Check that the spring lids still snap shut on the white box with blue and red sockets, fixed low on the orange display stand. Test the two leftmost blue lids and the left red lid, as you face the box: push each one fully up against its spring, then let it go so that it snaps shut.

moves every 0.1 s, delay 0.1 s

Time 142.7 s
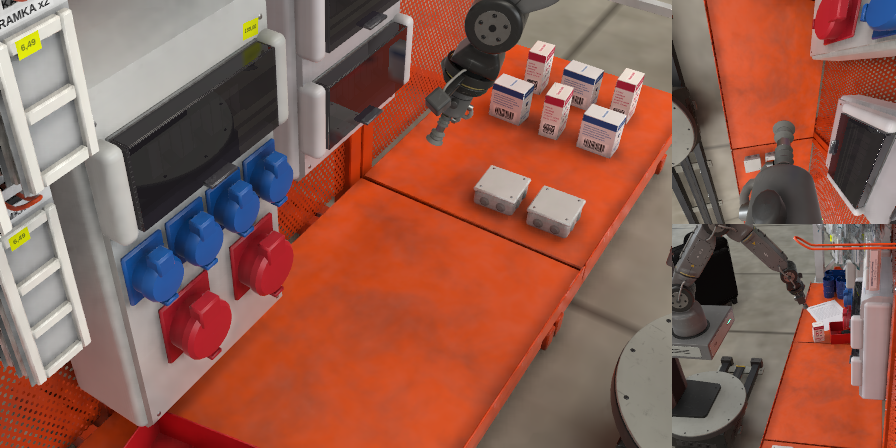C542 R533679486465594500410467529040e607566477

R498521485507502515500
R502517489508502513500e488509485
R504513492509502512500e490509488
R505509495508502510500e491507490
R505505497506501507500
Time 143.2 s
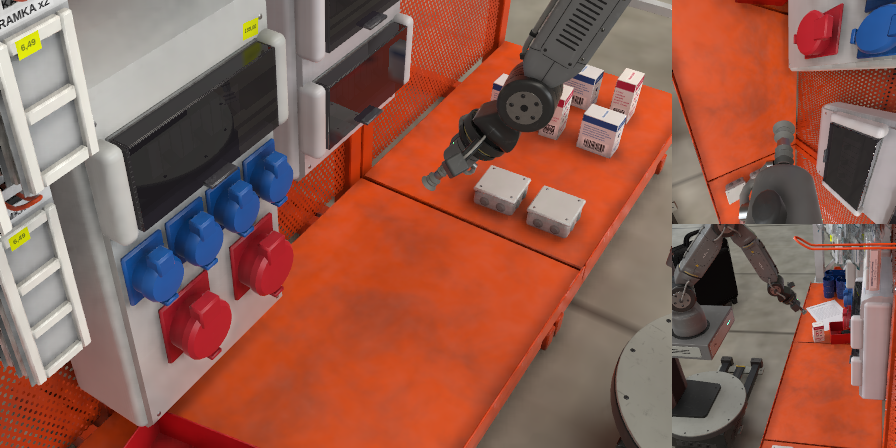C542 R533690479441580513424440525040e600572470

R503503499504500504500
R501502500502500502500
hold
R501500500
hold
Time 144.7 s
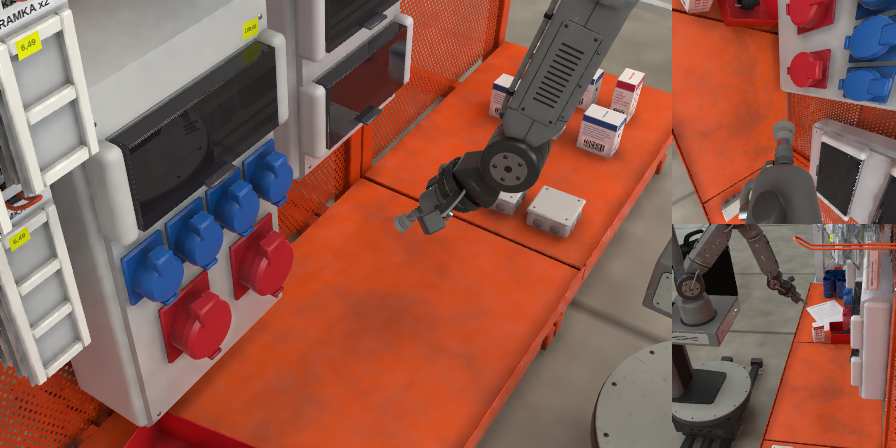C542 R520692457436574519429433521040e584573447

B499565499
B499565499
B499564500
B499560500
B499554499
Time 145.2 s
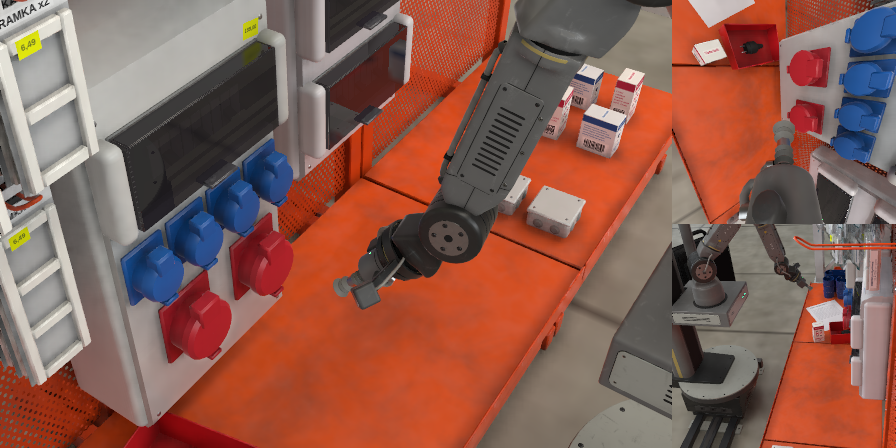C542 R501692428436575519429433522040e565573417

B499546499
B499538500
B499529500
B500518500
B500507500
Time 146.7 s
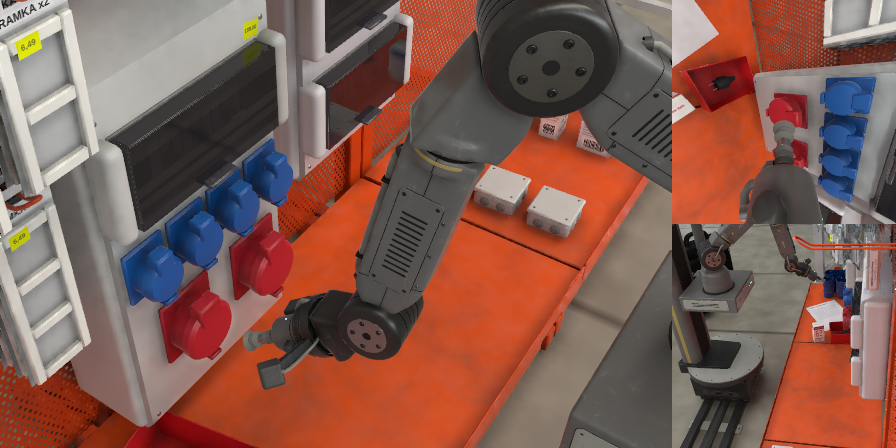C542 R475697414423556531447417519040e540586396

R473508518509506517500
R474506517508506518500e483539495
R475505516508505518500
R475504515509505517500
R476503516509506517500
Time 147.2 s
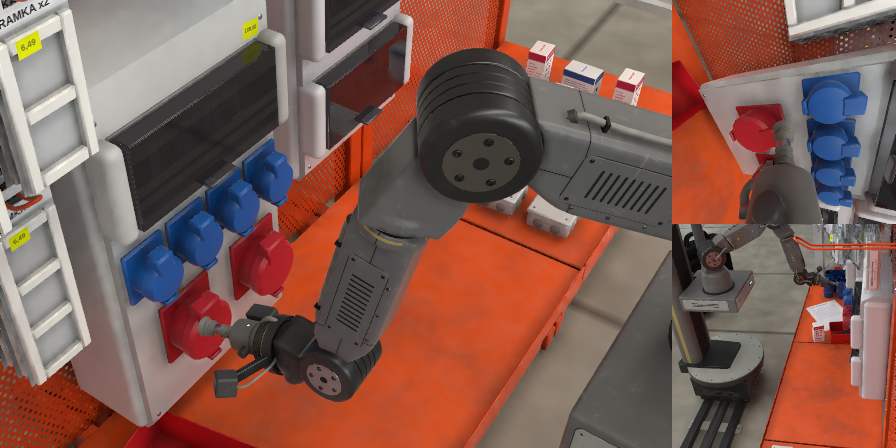C542 R460701423415524546478403510040e530607394

R477502515508506516500
R478500515505503510500
R480498514
R486495509
R494493504
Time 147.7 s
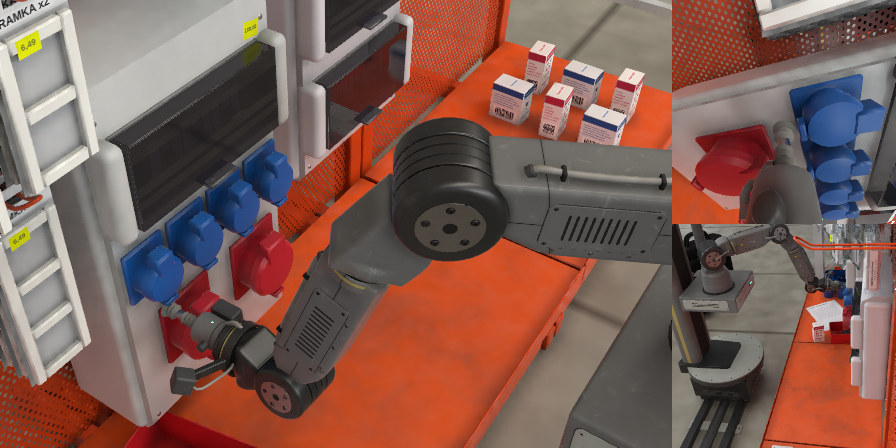C542 R447702431416500554500400500040e527624396

R500494500
R504497497
R509497494
R513495491
R517490489
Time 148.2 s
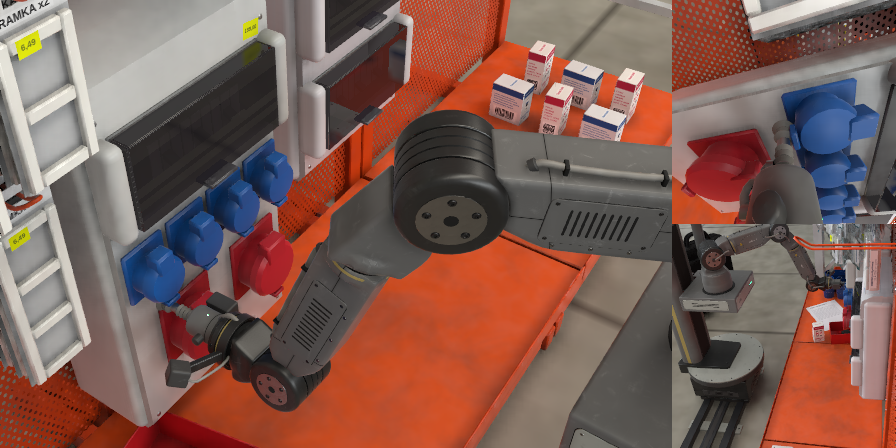C542 R448699431416500554500400500040e527621396

R518486487e504479489
R517480488
R515477489
R511475492
R507475495
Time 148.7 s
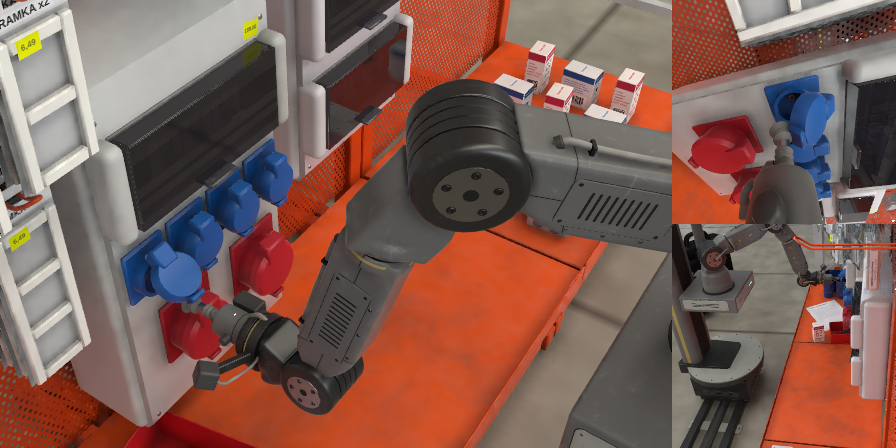C542 R457691425416500554500400500040e529609392

R503477499
R500481500
R500490501
hold
hold
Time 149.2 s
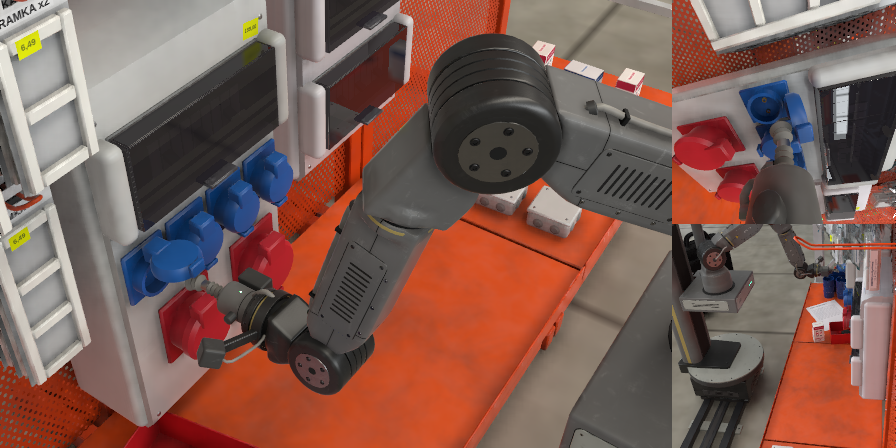C542 R459681423416500554500400500040e533600391

R515500490
R529503483
R527514496
R518526516
R510531527
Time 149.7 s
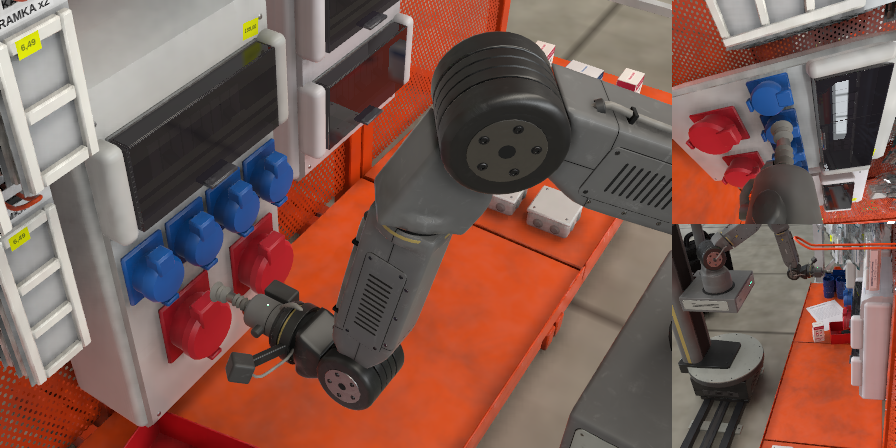C542 R468683420416500554500400500040e533599390

R503530530e490529512
R496528532
R489524533
R482519532
R476513529
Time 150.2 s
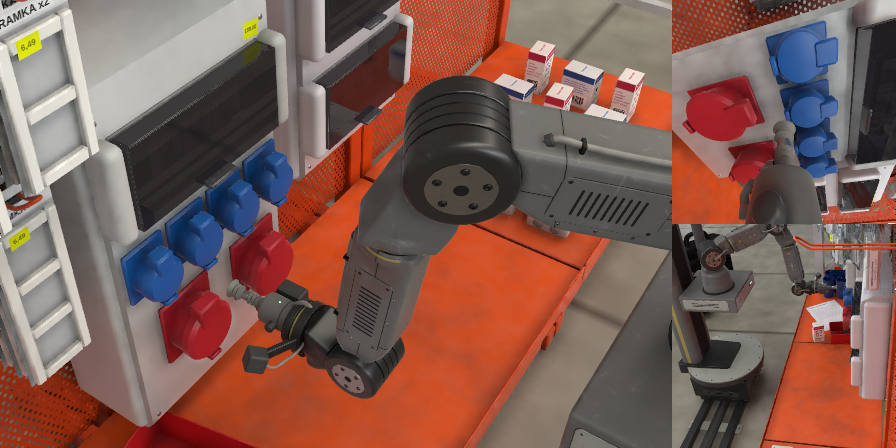C542 R468699437416500554500400500040e528614398

R475506523
R479500516
R487494509
R494493504
R500494500
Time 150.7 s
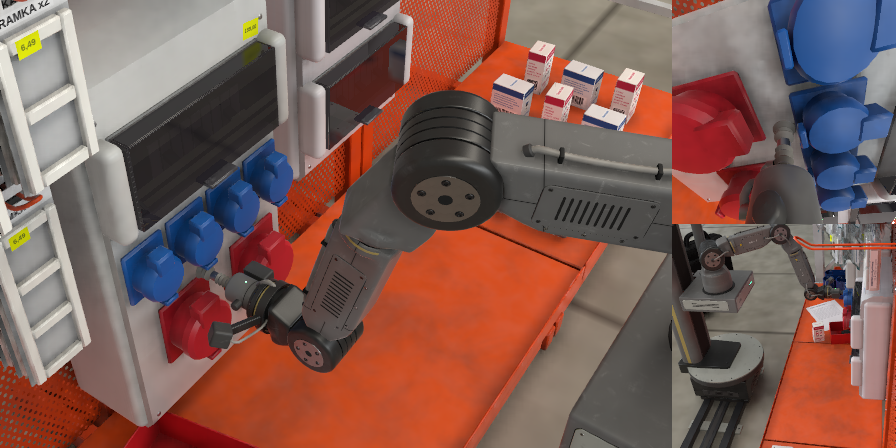C542 R456701448416500554500400500040e528621404

R504496497
R509497493e500494493
R513496491
R517491489
R518486488
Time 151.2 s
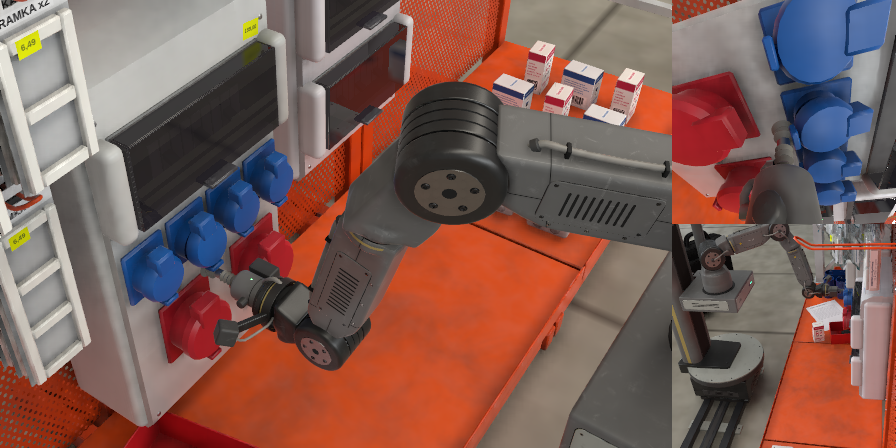C542 R460699446416500554500400500040e528617402

R518481487
R516477489
R511475493
R506475496
R503477498
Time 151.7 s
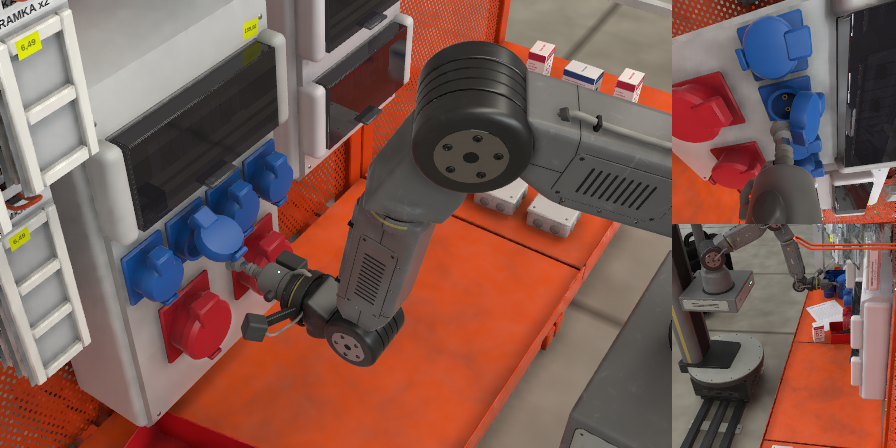C542 R469688440416500554500400500040e531605399

R500481500
R499489500
hold
hold
R515500490e501497492
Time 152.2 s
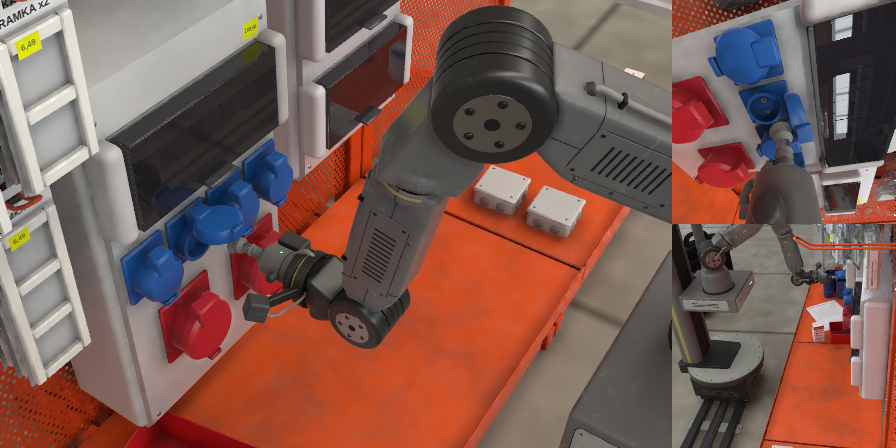C542 R469681439416500554500400500040e534598398

R528505481e500498488
R521523483e492517492
R507543490
R500551494
R499551496
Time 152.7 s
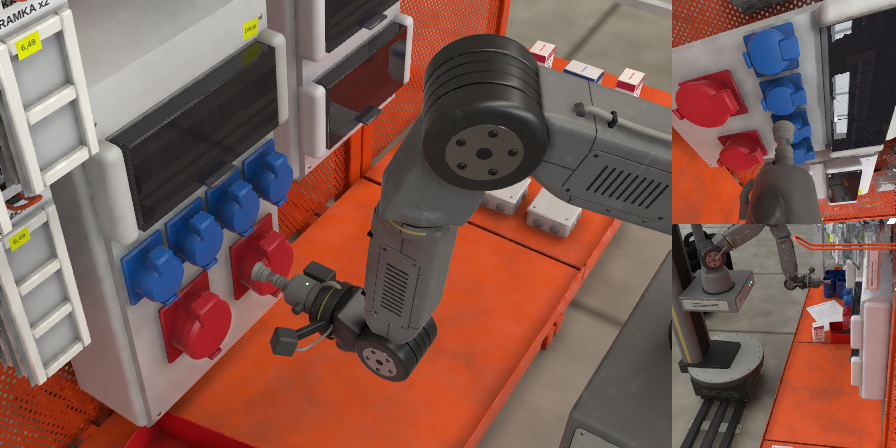C542 R477691433416500554500400500040e531605395

R497551497
R494551497e494549500
R492550500
R489549502
R485547505
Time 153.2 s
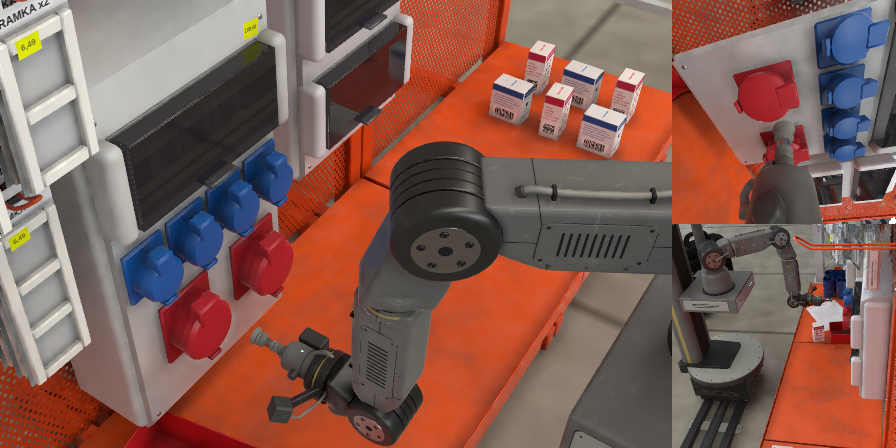C542 R475719432416500554500400500040e526632396

R480545509
R473536515
R467525519e512535509
R470512519e510524508
R477502515e506511507
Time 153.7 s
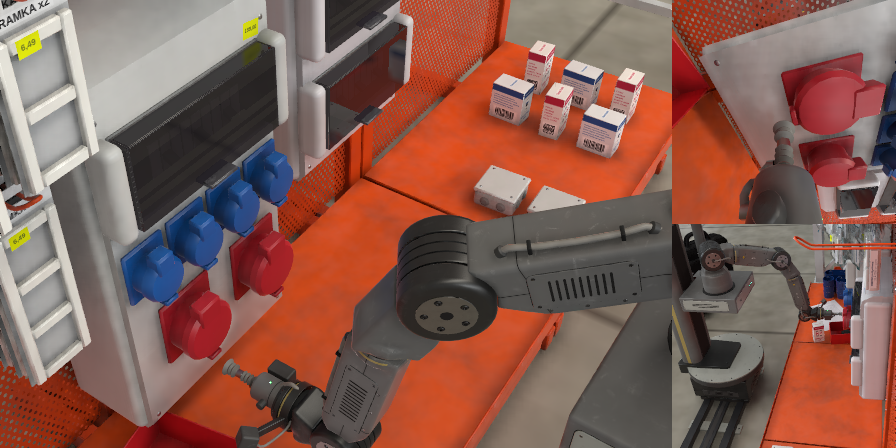C542 R462740438416500554500400500040e530658400

R485495510
R493492505
R500494500
R504497497
R509497494
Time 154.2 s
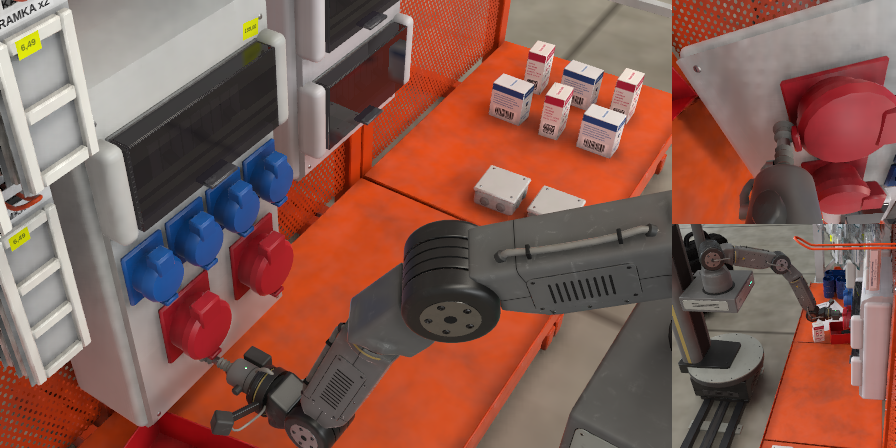C542 R455739442416500554500400500040e531659403

R514495491
R519492487
R522488485
R522483485
R520477486
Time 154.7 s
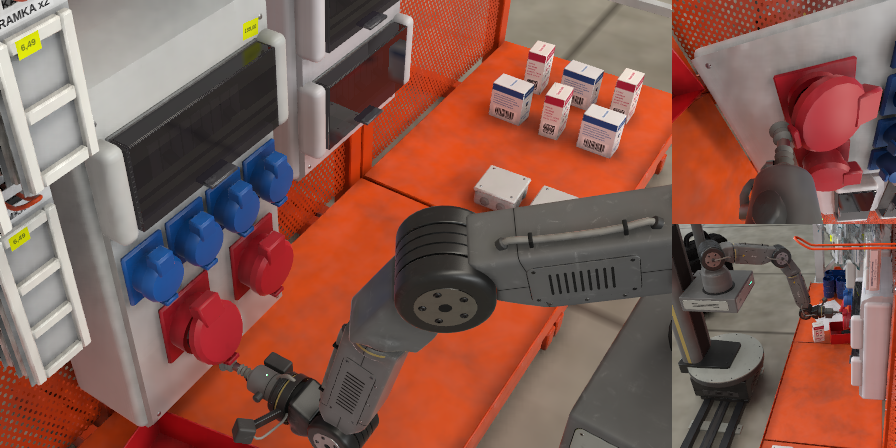C542 R464735436416500554500400500040e529651399

R518473488
R515471490e496469489
R511469493
R507468495500501500500
R502472498
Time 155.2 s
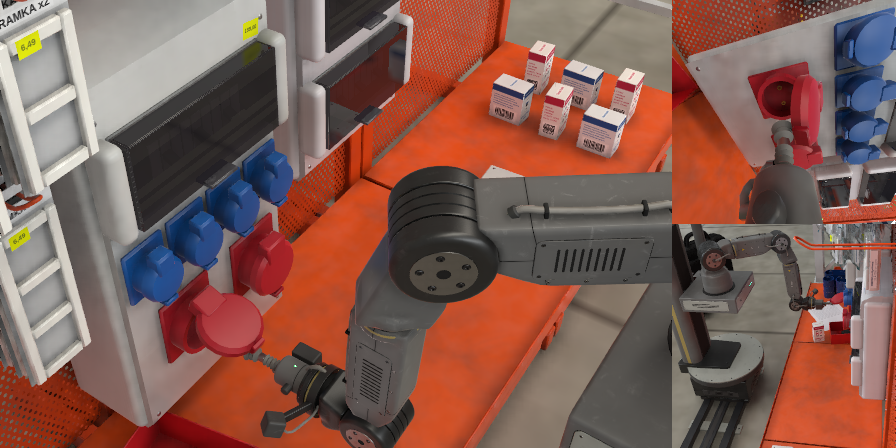C542 R473721430416500553500400500040e526634395

R499479500
R499489501
hold
hold
R516499489
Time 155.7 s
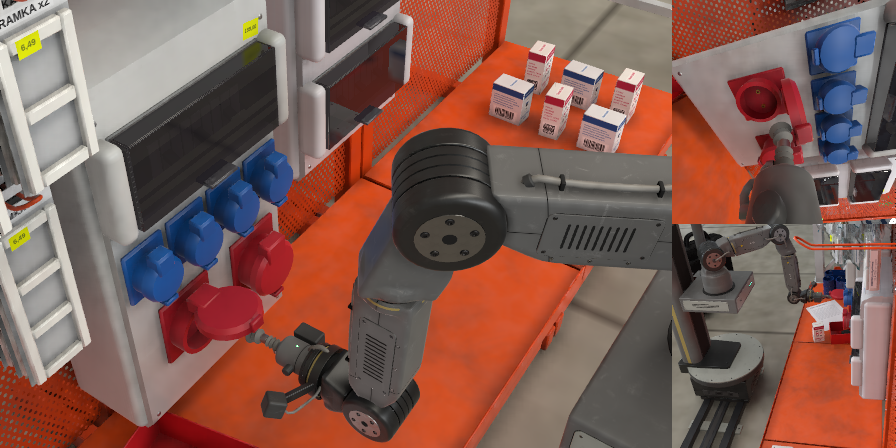C542 R474712430416501554499400500040e527625394

R532499478499500499500
R539495474496500494500
R538490475492500488500
R534483476490500485500e510453494
R528481480490500486500e513452496
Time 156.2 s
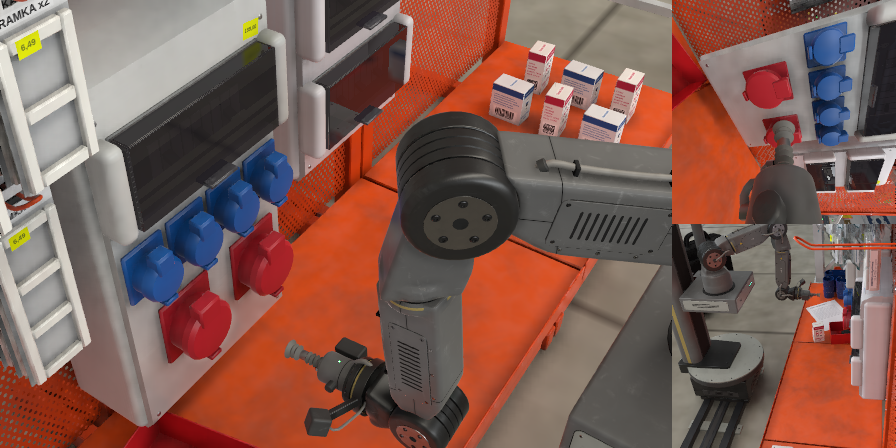C542 R489709420416512554490401506040e528616391

R517488489494500491500
R506496497
hold
hold
hold
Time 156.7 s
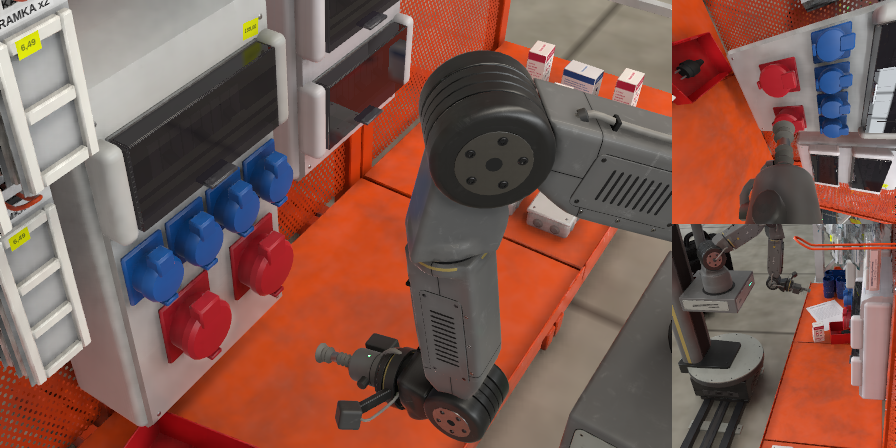C542 R497704415419528552477404515040e532603390

hold
hold
hold
hold
hold
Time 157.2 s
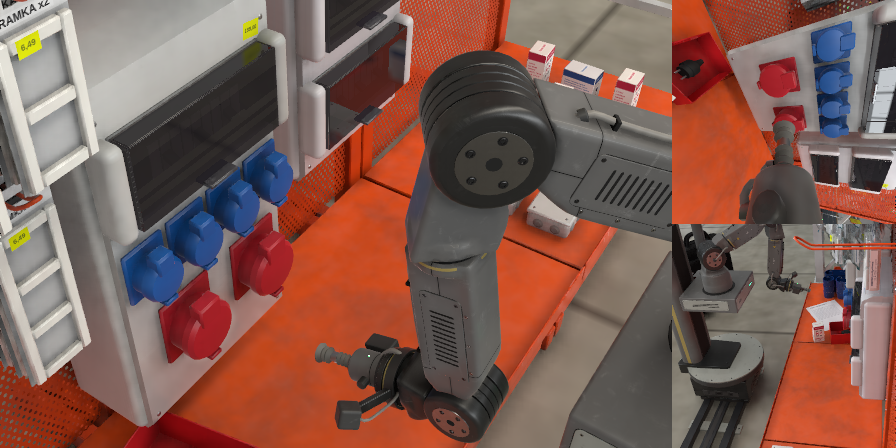C542 R497704415419528552477404515040e532603390

hold
hold
hold
hold
hold
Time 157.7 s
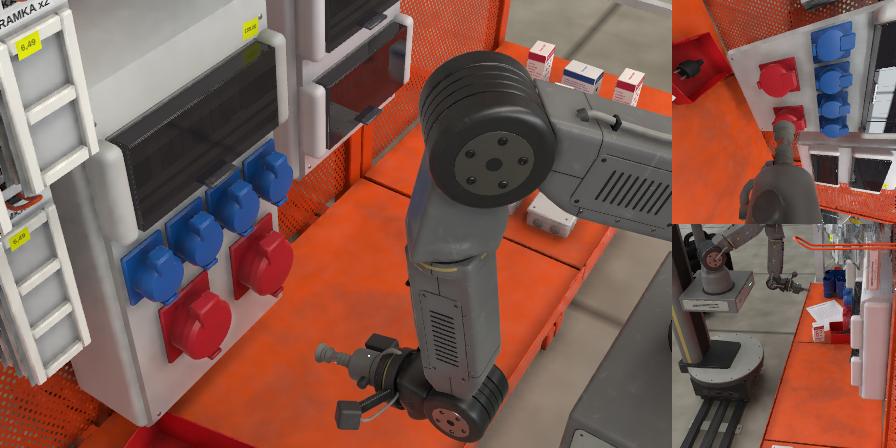C542 R497704415419528552477404515040e532603390

done
